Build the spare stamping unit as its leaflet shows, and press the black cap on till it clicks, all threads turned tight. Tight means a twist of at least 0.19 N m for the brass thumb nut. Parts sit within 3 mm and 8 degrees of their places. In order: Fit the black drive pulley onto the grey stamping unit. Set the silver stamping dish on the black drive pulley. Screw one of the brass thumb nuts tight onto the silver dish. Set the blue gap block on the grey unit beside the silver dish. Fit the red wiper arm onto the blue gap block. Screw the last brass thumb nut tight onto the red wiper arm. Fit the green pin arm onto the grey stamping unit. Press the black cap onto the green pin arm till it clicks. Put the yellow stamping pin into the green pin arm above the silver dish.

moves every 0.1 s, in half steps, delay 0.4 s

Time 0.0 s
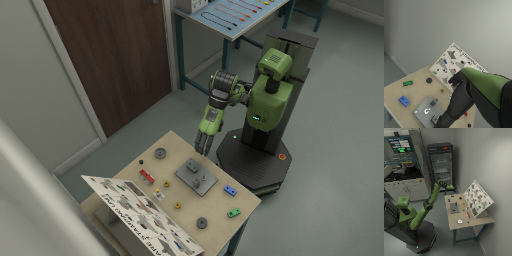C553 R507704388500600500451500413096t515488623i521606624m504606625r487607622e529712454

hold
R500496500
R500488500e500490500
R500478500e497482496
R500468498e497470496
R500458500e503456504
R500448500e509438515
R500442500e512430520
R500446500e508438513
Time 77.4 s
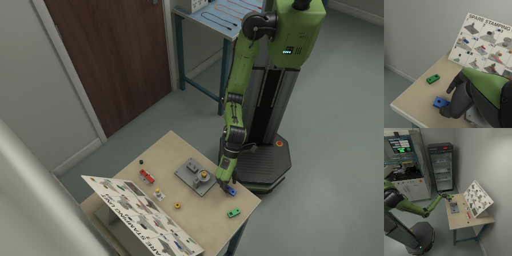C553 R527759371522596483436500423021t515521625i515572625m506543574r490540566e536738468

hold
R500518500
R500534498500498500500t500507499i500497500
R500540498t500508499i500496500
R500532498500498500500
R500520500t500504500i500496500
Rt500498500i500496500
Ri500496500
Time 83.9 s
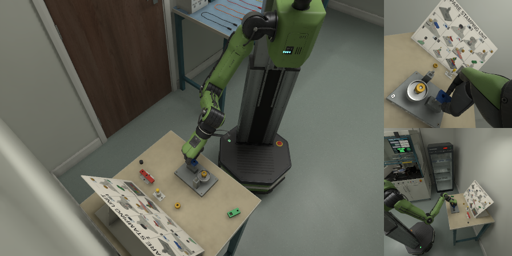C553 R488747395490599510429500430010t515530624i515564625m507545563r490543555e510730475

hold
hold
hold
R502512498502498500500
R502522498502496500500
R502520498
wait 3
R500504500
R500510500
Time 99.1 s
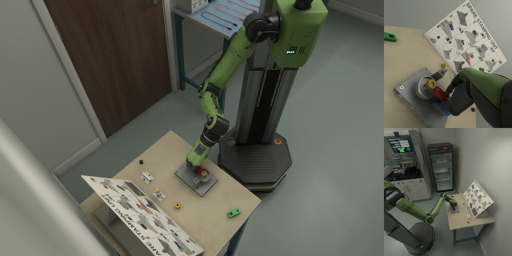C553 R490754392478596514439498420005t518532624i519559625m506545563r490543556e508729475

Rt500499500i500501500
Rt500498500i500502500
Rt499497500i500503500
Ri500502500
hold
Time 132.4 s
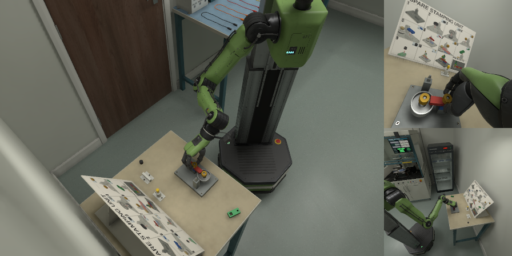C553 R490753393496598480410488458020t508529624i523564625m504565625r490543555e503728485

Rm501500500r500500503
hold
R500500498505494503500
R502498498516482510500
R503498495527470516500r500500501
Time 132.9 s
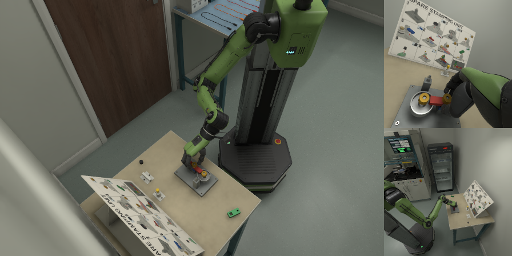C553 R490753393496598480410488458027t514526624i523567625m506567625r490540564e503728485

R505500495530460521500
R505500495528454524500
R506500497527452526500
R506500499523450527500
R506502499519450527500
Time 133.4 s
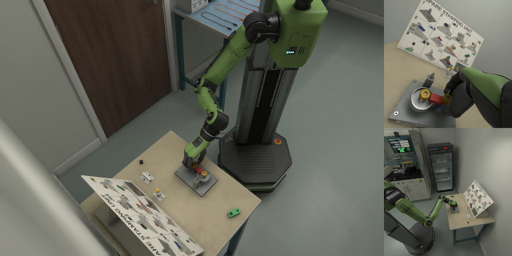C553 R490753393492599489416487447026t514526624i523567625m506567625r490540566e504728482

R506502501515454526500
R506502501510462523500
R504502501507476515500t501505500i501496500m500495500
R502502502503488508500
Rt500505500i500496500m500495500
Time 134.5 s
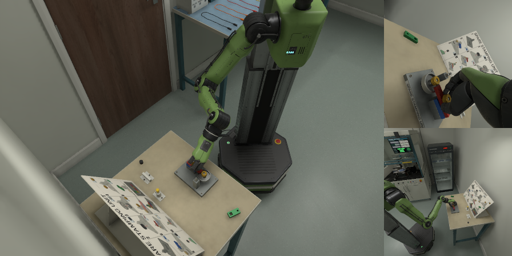C553 R491753393459591501470488405020t515529625i524563626m506565626r490540566e504729485

Rt505537482i497482493m499481491r500500497
Rt503529488i498485495m499485493r500500497
hold
R502500498500500500500t503532486i497483494m498483492r500500497
Rt504536483i497481492m499481491
Rm500482491r500501497
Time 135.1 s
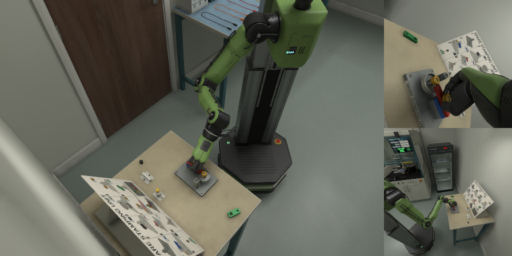C553 R491753393459591502469488406015t516532624i524562625m507563625r490540563e504729485

hold
R502500500499504496500r500501498
R502500498496514490500
R500500498496520487500
R500500498493524485500r500501499
R500500498493524485500
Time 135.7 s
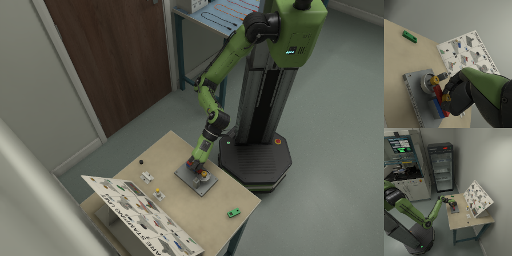C553 R490753393459591502469488406015t516532624i525561625m507562625r490541558e504729485

R500500498491524485500
R498500498491524485500
R498498500492524487500t508536482i495485493r500501499
R498498500490524488500
R496498501490526488500t511536482i496485494m497481491
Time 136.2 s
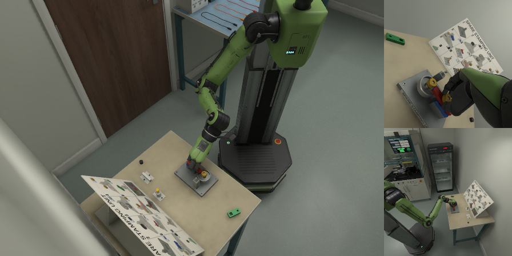C553 R490753393471596504450488414014t513532624i526560625m508562625r490542556e505729483

R496498503488526488500
R496498503488524488500t514537482
R496498503486524488500
R496498503486524488500
R496498503484524489500t516536482i495485493
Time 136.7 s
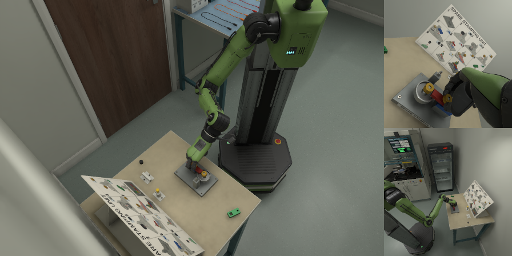C553 R491753392483599500431488429013t509532623i524558624m507563625r490543555e505729481

R496498503484524489500
R494498503482522489500t518535483i495484493
R494498503482520491500
R497498505487514492500t520536482
hold
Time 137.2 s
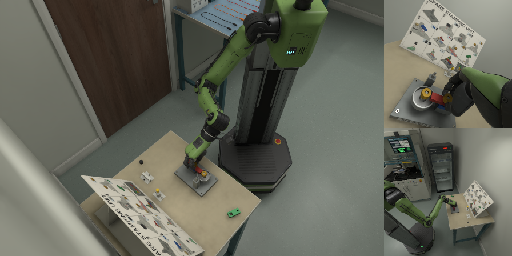C553 R491753392492599489417488446012t508534623i525559625m505563625r490543555e504729482

R498500500498504498500t521536482i496481491
hold
hold
Rt512519493i500489496m500491496
Rt500501500i501499500m500499500
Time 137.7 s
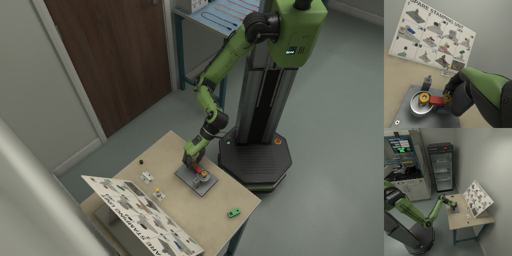C553 R490753393496598480410488457013t508533623i524561625m506561625r490543555e503728485

Rt500499500i501501500m500502500
Rt500498500i500503500m500503500
R500500500t501497500i500504500m500504500
Rt504495500i500505500m500505500r500499503
Rt507495501i500503500m500503500r500499505
Rt506497501r500499505
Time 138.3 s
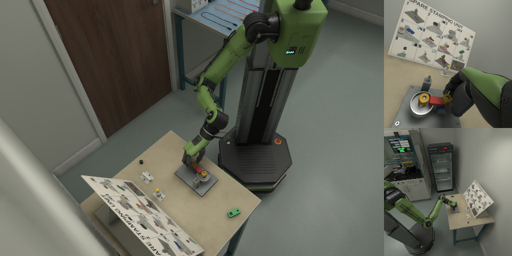C553 R490753393496598479410488458016t506531623i523562625m506562625r490543555e503728485

Rt504500501r500499505
Rr500499505
Rt501501500r500499505
Rt501500500r500499503
R500494500502502502500
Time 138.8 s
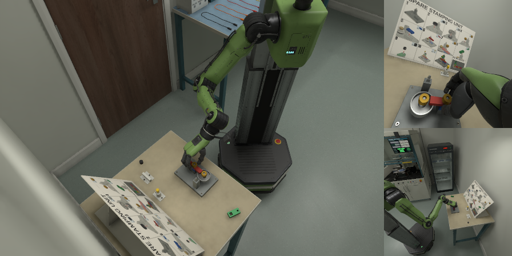C553 R490753393496598479410488458027t513525624i523567625m506568625r490542560e503728485

R500484500508504501500
R500478498520504501500
R501482494533500501500
R501486494534494498500
R501492496528490499500
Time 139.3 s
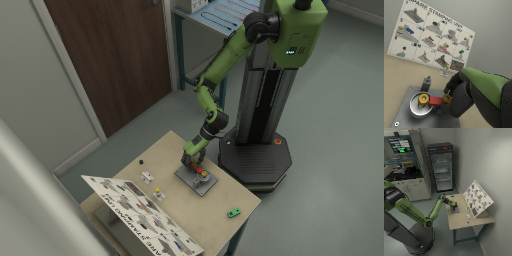C553 R490752393496598480410488459026t514526624i523567625m506568625r490540566e503728484

R500494498516492501500
R498496500506496501500
hold
R500500500
R502500500500500500500
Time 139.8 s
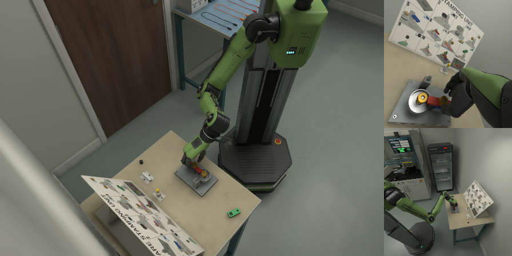C553 R490748392497600505411499454026t515526624i523567625m506568625r490540566e507727472

Rt500499501i500502501m500499500
R500500500t500491502i499511502m500492496
Rt500478502i496525502m499479478
Rt501468499i495531499m500478461
Rt501471497i493526496m499486458
Ri498515496
Rt500492498i497506498m501500488
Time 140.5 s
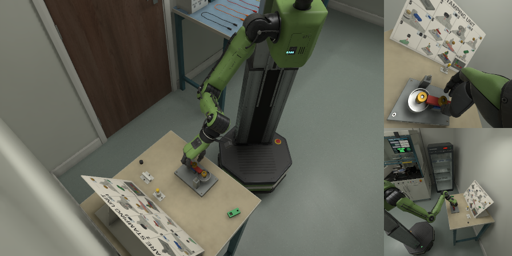C553 R490748393496600506412500453029t514524625i523571626m506566624r490540566e507727471

Rm501500496
Rm501500498
R494494501500506500500t500508501i499491501
R480484503500518500500t500511501i499489501
R466478506500526498500t500513501i500487501
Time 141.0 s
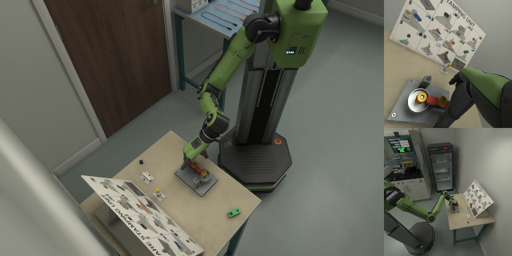C553 R490748393496600506411500453069t515490624i517604625m505544577r490540566e507727471

R459480507498530500500t500512500i500487500
R455486508498532500500t500510500i500494500
R453490508498532500500t500505500i500494500
R455496508500530500500t500504500i500495500
R461502507498524500500t500513499i501484499m500500497r500500498
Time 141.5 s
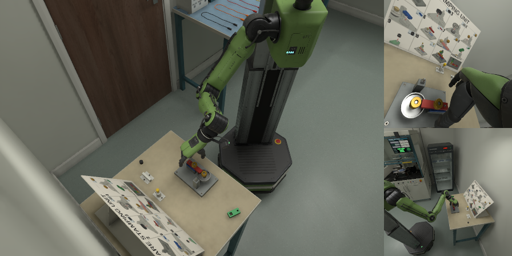C553 R486746393498600506407500463055t515499624i515594625m506544575r490540566e506725469

R473504507498516500500t500505500i500495500m500500499r500500501
R488502504500508500500t500498500i500504500m500500501r500500501
Rt500494500m500500502
Rm500500501
hold
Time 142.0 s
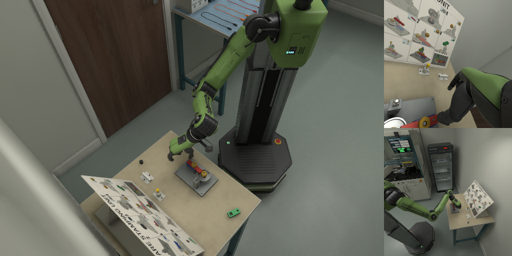C553 R476744395500600505401500487040t515509625i515583625m506544574r490540566e502720466

B500500504
B500500514
R500498500 B500500530
R502498498 B500500546
B500500558
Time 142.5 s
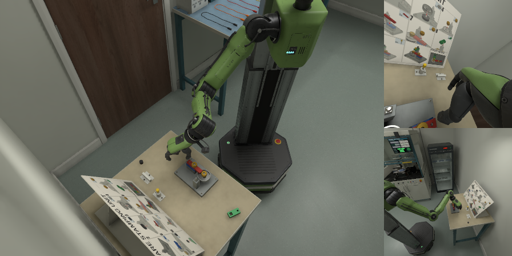C553 R474744395500600505400500492039t515510624i515584625m506544575r490540566e501720466

R504500497 B500500567
B500500573
B500500575
B500500573
B500500567
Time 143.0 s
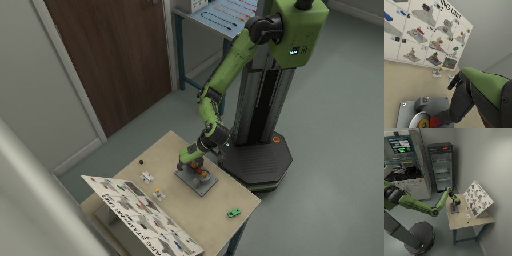C553 R489744381499600505402500480039t515510624i515584625m506544575r490540566e508720454

B500500558
B500500546
B500500532
R498500500 B500500516
R496500501
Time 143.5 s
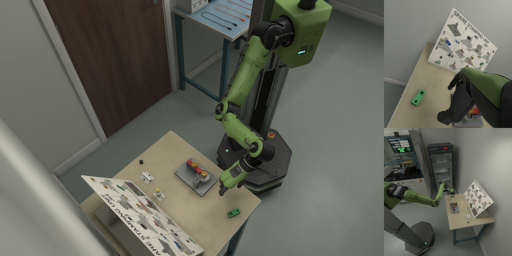C553 R528744358498600505410500456039t515510624i515584625m506544575r490540566e528720433

hold
hold
hold
hold
R479512493498512500500
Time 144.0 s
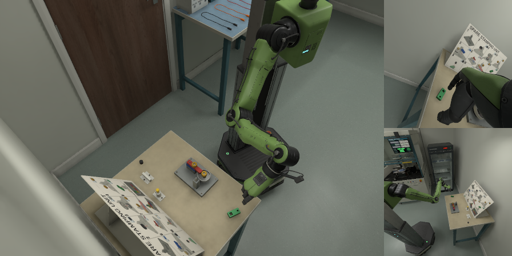C553 R544744352497600505415500447039t515510624i515584625m506544575r490540566e536720427

R457528485498524498500
R441550477498528498500
R437562478496526499500
R449558484496518501500
R466542492498510500500
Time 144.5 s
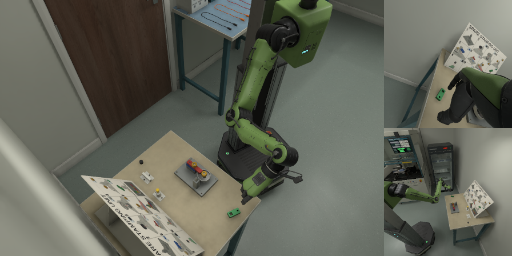C553 R542745351497600504414500449039t515510624i515584625m506544575r490540566e536719427

R483522497
R496508499498500500500
R500500500
hold
hold
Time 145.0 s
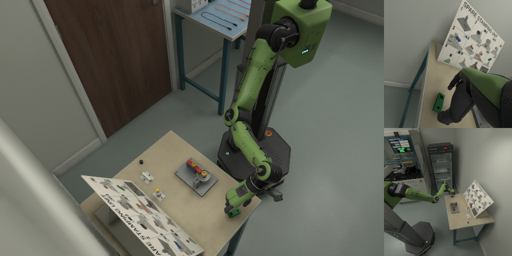C553 R529758347499600502406500467039t515510624i515584625m506544575r490540566e535718426

hold
hold
R500516498500496500500
R500534498500490500500t500506500i500495500
R500542500500488500500t500507500
R500534500500490500500i500494500
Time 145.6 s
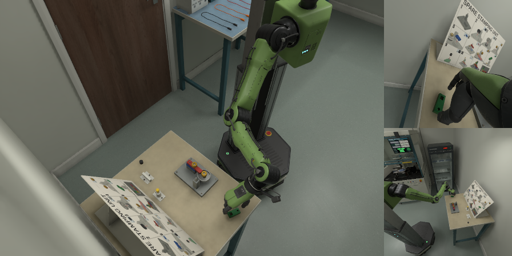C553 R528759347499600502406500467039t515510624i515584625m506544575r490540566e534718427

R500520500500494500500t500504500i500495500
Rt500498500i500495500
Rt500498500i500500501
Rt500507499i500493499m500500499r500500499
Rt501516498i501486498m500500497r500500497
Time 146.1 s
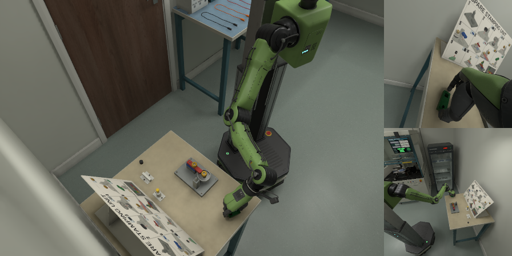C553 R528766346499600502408500460031t515515624i515579625m506544575r490540566e535720429

Rt501521497i502480496
Rt501519497m500500497r500500497
Rt501520496i502479495m500500497r500500497
Rm500500497
Rm500500497r500500497
Rt501520496m500500497r500500497
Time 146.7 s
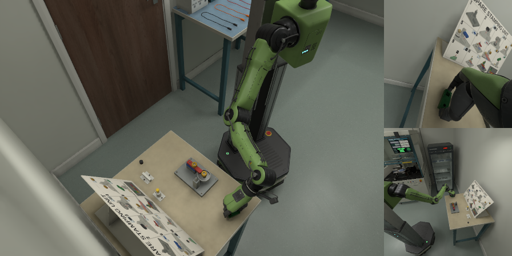C553 R528767346499600502409500459028t515517624i515576625m506544572r490540564e535720429

R502500500
Rm500500497r500501497
hold
Rm500500497
Rm500501498r500501499
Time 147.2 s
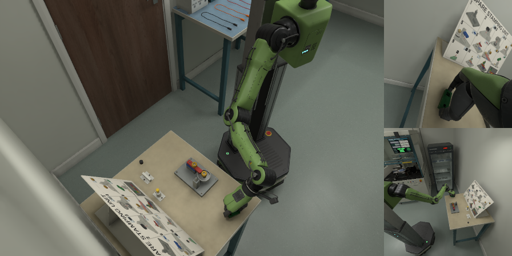C553 R528767346499600502409500459027t515517624i514575625m506544568r490540559e535720429

R504488501
R512468500500502500500
R526442498500498500500
R546424496502486500500
R562416498502474500500
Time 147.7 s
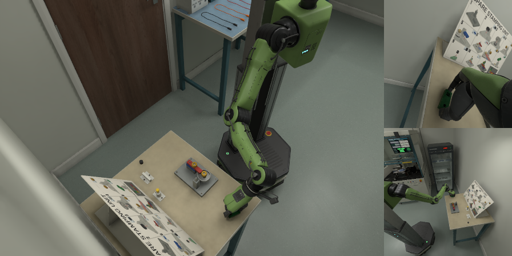C553 R528767346499600502409500459027t515517624i514575625m506544564r490542556e535720429

R573418498502468500500
R573426498502464500500
R572434496500462500500
R564448495500466500500
R550464498502474500500
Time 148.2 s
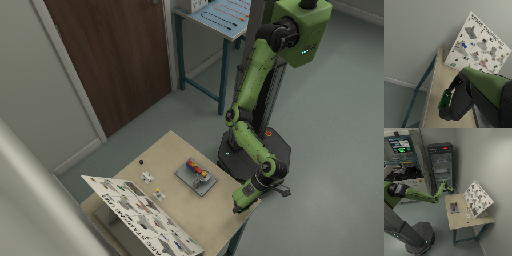C553 R535755346499600502411500454028t515517624i514575625m506545563r490542556e536719426

R532480499502482500500
R516490497t500520496i504479496r500501500
hold
hold
hold
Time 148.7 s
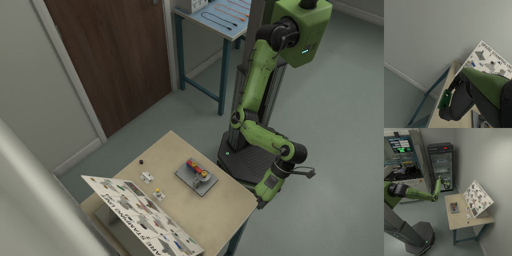C553 R554737345498600503431500428028t515517624i514575625m506545563r490542556e542719423

B500500497
B500500487
B500500472
B500500457
R496500503 B500500445
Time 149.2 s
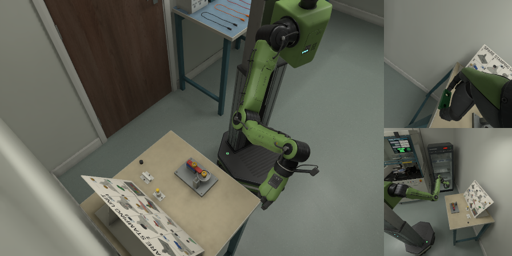C553 R556736345498600503434501425028t513517624i516575625m506545563r490543556e543719423

Rt503520496i501479495 B500500435
R498500500 B500500428
B500500424
B500500424
R500498502 B500500426
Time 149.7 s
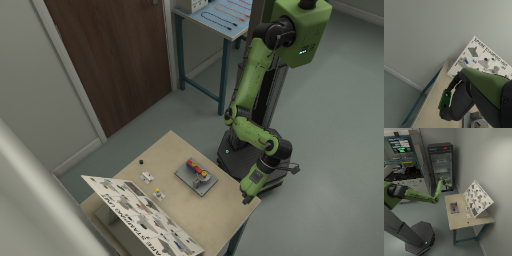C553 R537736350498600503426500433028t513517624i516575625m506545563r490543556e533719429

B500500431
B500500439
R500500500500500500500 B500500450
R502500500 B500500463
B500500478
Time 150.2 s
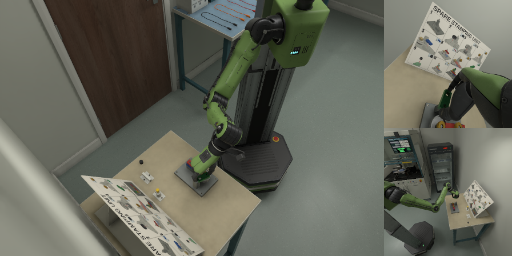C553 R498736370499600503412500453028t515517624i515575625m506545563r490543556e512719449

hold
R504498497
hold
R500500500
hold
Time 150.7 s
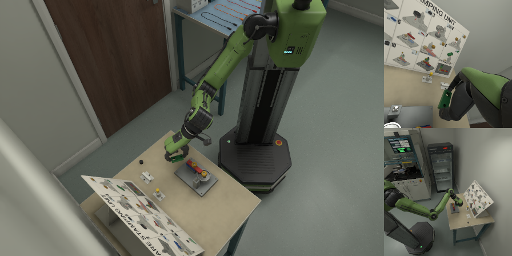C553 R473736391499600504405501470028t515517624i515575625m506545563r490543556e502719464

hold
hold
R516498489500490500500
R533496478500478500500
R544500472500470500500
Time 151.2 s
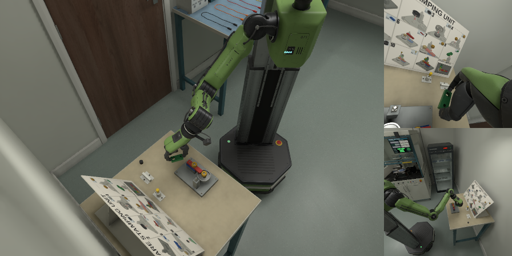C553 R472736391500600504404501471028t515517624i515575625m506545563r490543556e502719464

R548504470500468502500
R549512467500466500500
R551516465502466500500
R551524465502466500500
R549526467500468500500
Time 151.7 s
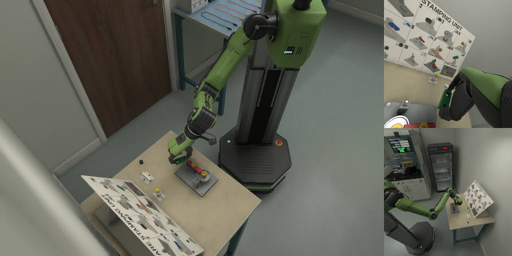C553 R477736388499600504409500459028t515517624i515575625m506545563r490543556e505720463

R540526475500474500500
R529520481500482500500
R516512489
hold
R502500500498500500500
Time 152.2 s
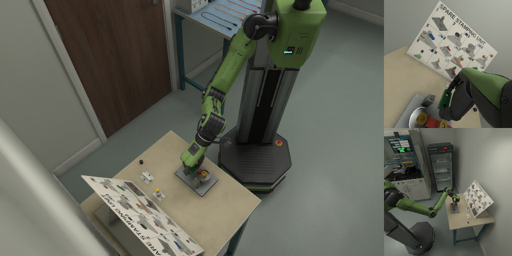C553 R490741379497600504425501434028t515517624i515575625m506545563r490543556e513724460

hold
hold
hold
hold
hold
